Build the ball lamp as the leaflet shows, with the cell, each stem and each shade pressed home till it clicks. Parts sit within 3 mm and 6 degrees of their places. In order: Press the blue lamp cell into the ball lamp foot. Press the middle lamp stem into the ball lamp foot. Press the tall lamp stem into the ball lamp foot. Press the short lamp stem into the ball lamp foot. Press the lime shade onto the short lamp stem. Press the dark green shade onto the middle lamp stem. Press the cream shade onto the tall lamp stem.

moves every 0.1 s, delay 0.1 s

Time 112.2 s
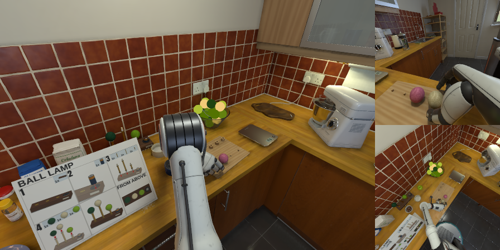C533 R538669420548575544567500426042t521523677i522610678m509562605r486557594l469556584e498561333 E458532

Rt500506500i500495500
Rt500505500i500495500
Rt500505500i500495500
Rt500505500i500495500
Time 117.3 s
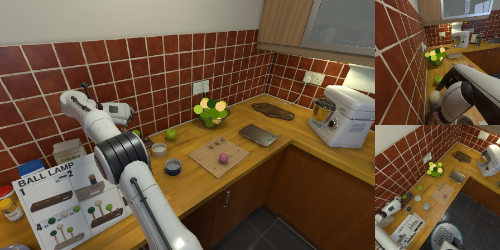C533 R416618455487576564598500521027t521533676i521598677m509564589r486561580l469560572e463572326 E458532

R491508501
R495509501
R498508501
R500507500
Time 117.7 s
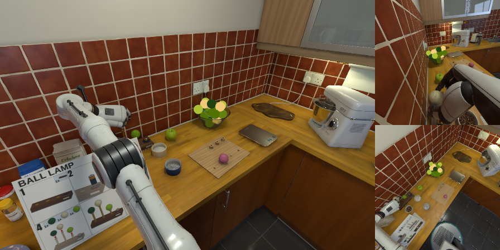C533 R412622456487576564598500521027t521533676i521598677m509564589r486561580l469560572e459578329 E458532

R501506499
R501505499
R501504499
hold
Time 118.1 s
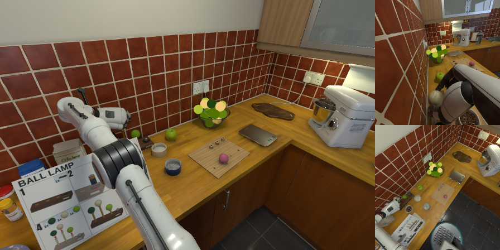C533 R411625456486575564598500521027t521533676i521598677m509564589r486561580l469560572e459578329 E458532

R501500499
hold
hold
R501504499t502528493i504475494
R501508499t502529492i504473493
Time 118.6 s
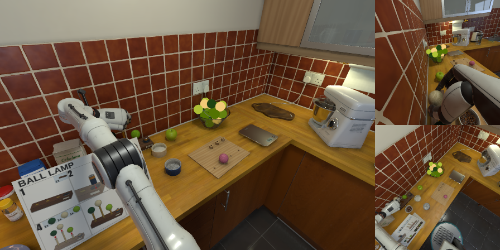C533 R411626456486575564598500521027t521533676i521598677m509564589r486561580l469560572e459578329 E458532

R501511500t502530492i504472493
R502510500i503472492
R502512500
R502512499
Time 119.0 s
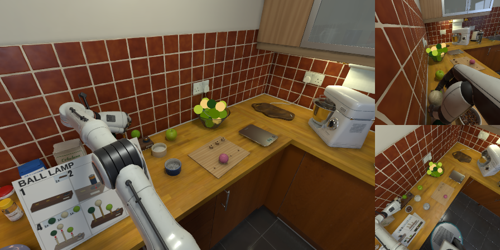C533 R411630457486575565598500521026t522534676i522598678m509564589r486561580l469560572e459579329 E458532

R502516500
R502519500
R502519501
hold
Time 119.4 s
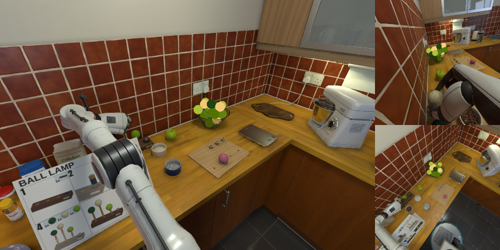C532 R411631457486574566598500522026t524533676i522597677m509564589r486561580l469560572e459578329 E458532

hold
R501512501
R501505501
R501499502
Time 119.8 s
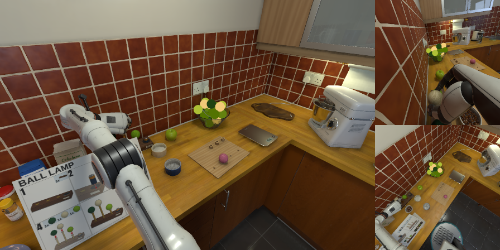C532 R411631457486575565598500521026t525533677i522597677m509564589r486561580l469560572e459578329 E458532

R502494501499500500500
R502494500
hold
Rt503530492
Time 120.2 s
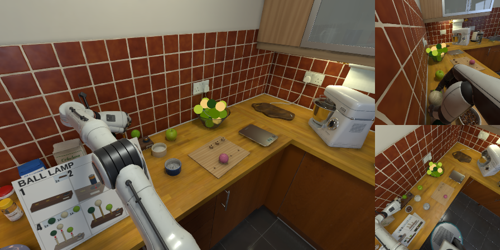C533 R411630456486576564598500521026t522533677i521597677m509564589r486561580l469560572e459579329 E458532

hold
Rt503523495i504479495
R502496500t501508499i501493499
Rt500499500i500501500
R502497500t500499500
R501499499t501499500i500502500
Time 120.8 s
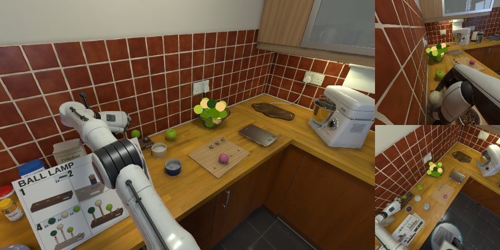C533 R412630456486575564598500521029t521531677i521598678m509564589r486561580l469560572e459578329 E458532

R501501499t501499500i500502500
Rt501496499i500506500m500499502r500499502l500499502
R502495497t500490499i500511500m500499508r500500505l500500504
R502487493t499486499i500515500m500499508r500497508l500498505
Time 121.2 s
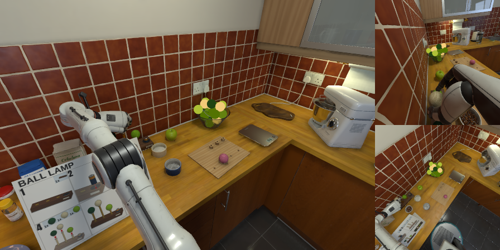C533 R411630457486575564598500521033t522528677i521602678m509564590r486561580l469559573e459578329 E458532

R502478489t499490500m500500509r500499504l501497508
R504474486i500506500m500499507r500496506
R508469480m500499507r500497505l501498504
R511466473l501500502
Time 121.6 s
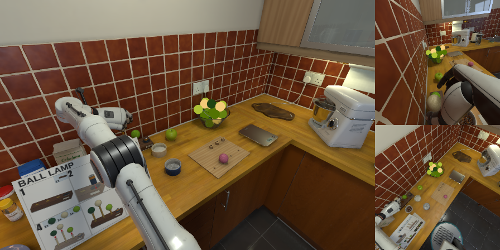C533 R412622452486575564598500521053t521515676i521616678m509563601r486558588l469556581e461573325 E458532

R514464467r500500503l501500502
R515467465r500501502
R515470466r500501502
R513475470
